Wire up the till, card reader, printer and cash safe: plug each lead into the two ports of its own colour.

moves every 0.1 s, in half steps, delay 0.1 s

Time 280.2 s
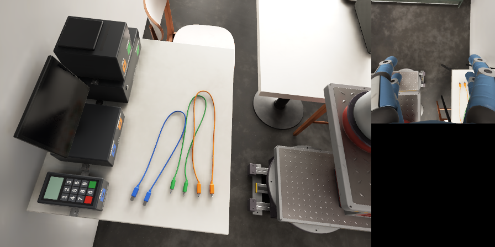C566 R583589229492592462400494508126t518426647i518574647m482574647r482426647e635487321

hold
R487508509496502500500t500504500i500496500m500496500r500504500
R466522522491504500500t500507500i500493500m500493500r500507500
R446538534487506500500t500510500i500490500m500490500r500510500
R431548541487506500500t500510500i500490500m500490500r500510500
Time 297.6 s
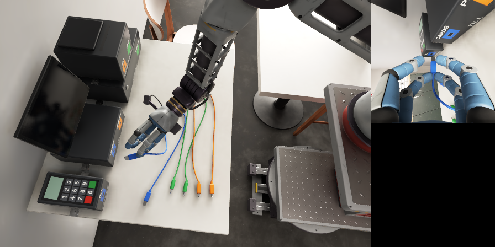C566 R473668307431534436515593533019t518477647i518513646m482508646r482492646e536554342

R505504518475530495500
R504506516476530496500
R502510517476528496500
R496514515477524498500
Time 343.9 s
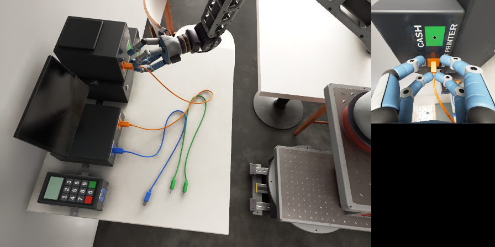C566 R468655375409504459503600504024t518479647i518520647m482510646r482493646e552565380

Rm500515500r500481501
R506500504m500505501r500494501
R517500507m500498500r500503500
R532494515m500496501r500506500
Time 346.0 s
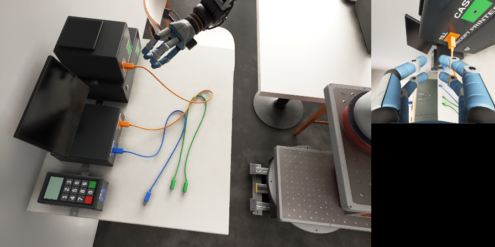C566 R482644368426522437498594535021t518481647i518518647m482519647r482482646e561546380

R507496447528470506500
R507496447527472509500
R507498447527472509500
R507500447525472510500
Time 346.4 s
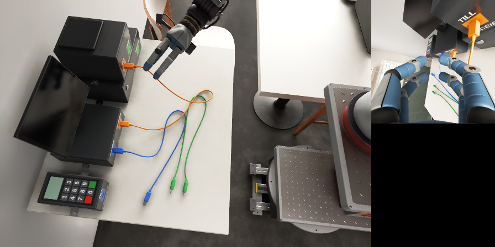C566 R484643356439532428485585551021t518481647i518518647m482519647r482482646e559541374

R508502449523472511500
R508504449524470512500
R508506449524470512500
R508508449522472513500
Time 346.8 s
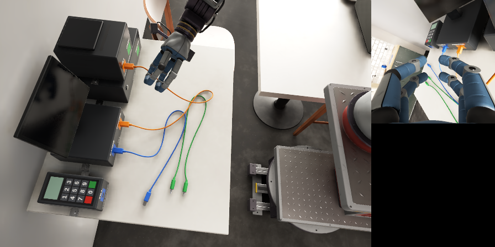C566 R486644345451541423466572560021t518481647i518518647m482519647r482482646e557537367

R510508448522472516500
R510510448521472519500
R510514448519472520500
R512516449518472518500
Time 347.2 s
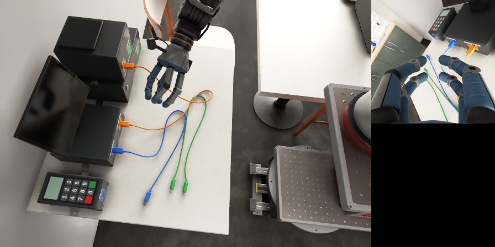C566 R488646334462549422446557562021t518481647i518518647m482519647r482482646e554535360

R513518446519472520500
R512520445517472521500
R514524444515472521500
R516526443513472522500
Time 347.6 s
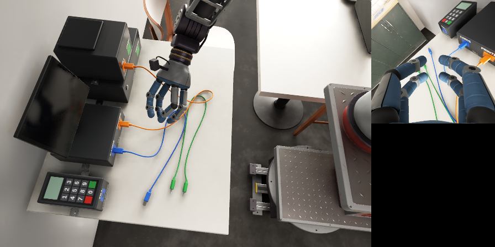C566 R491650323470554422427540555021t518481647i518518647m482519647r482482646e551534353

R515530441514472524500
R517536440513472525500
R517540440510472524500
R515544441510472524500
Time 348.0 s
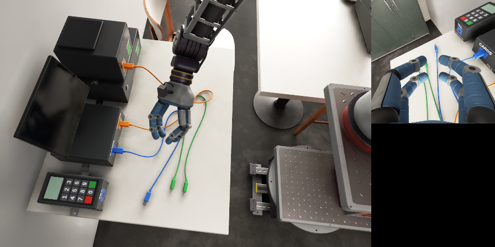C566 R495657310476558422411520542021t518481647i518518647m482519647r482482646e547535346

R516548443509474522500
R513552451505480520500
R509552460503486514500
R504548471
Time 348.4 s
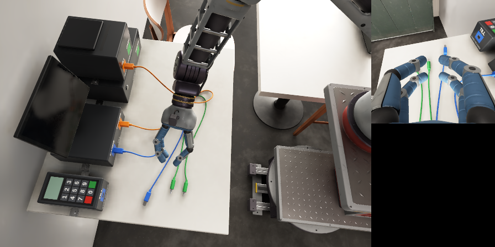C566 R498667298481559421403503525021t518481647i518518647m482519647r482482646e541542340

R502542481501498502500
R500524491
R501508497
R500500500
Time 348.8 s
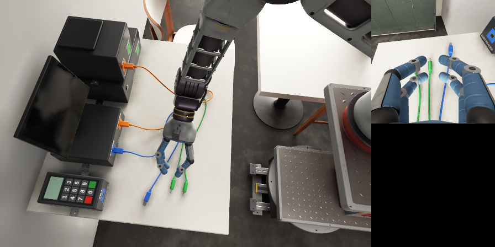C566 R499675294482559421402500522021t518481647i518518647m482519647r482482646e537549338

hold
R499502498
R502510486
R505522470500498500500
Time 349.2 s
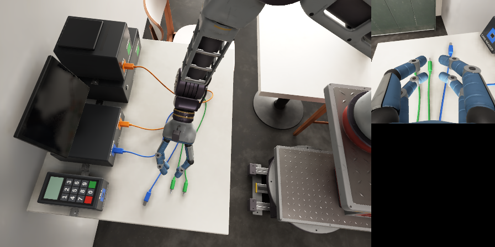C566 R499675293482559421403500522021t518481647i518518647m482519647r482482646e537549337

R504530469
R504534478499498498500
R501528488
R500522496
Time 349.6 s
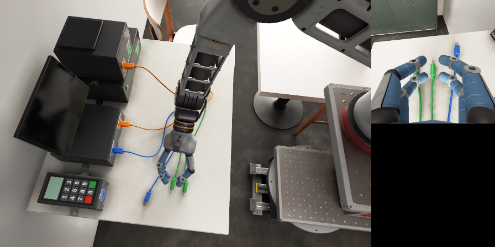C566 R500682288483559421402501521021t518481647i518518647m482519647r482482646e534553334

hold
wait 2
R502504499t500504500i500496500m500497500r500503500
R500504500t500505500i500494500m500496500r500504500
Rt500505500r500504500
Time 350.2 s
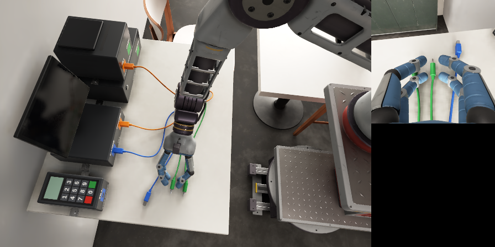C566 R499683288483558421402500521019t518482647i518517647m482518646r482482646e533556334

Rt500505500i500494500m500496500r500505500
Rt500505500i500494500m500495500r500505500
Rt500505500i500494500r500505500
Rt500505500i500494500m500495500r500505500
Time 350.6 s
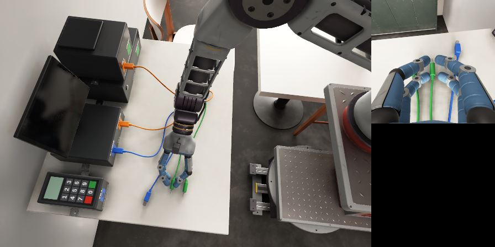C566 R499683288483559421402500521005t518489647i518510647m482516647r482487647e533556334

Rt500505500m500494500r500505500
Rt500504500r500505500
R504506498m500494500r500505500
Ri500496498m500497499r500502499
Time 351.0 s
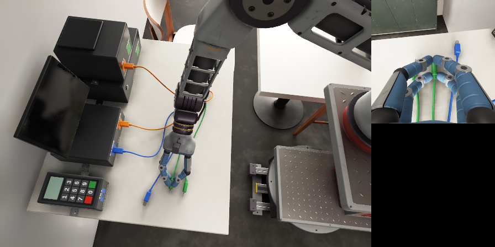C566 R499683288483559421402500521000t518493647i518507648m482514647r482492647e533556334

R504506498t500505497i500491496m500493497r500505497
R504500498
R504492498t500505498m500492497r500505498
R502480499
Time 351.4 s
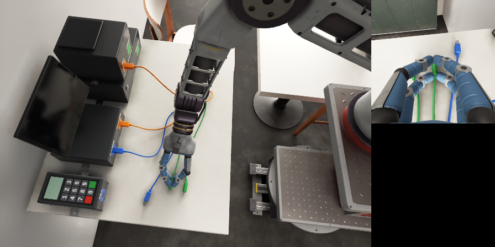C566 R499683288483559421402500521000t518494647i518506647m482513647r482494646e533556334

R500470500t500508497i500488495m500490496r500508497
R500462500
R500462500t500507497
R500474500
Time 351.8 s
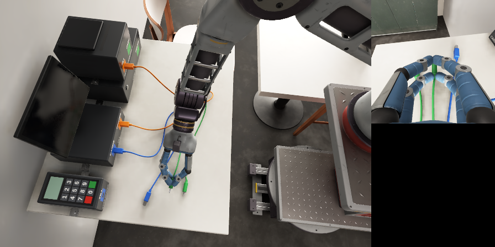C566 R500678288483559421402500521000t518494647i518506647m482511646r482494646e535550333

R500492500
hold
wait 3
Rt500495499i500504500
hold
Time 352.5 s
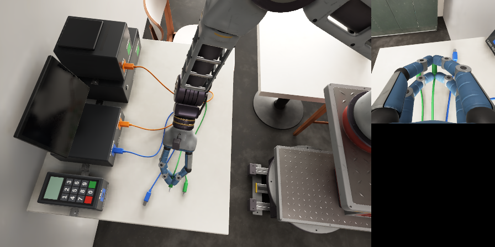C566 R500674288483559421402501521000t518494647i518506647m482511646r482494646e537548333

Rt500495499
Rt500492500i500504500
Rt500491501i500504500
Rt500491501i500504500
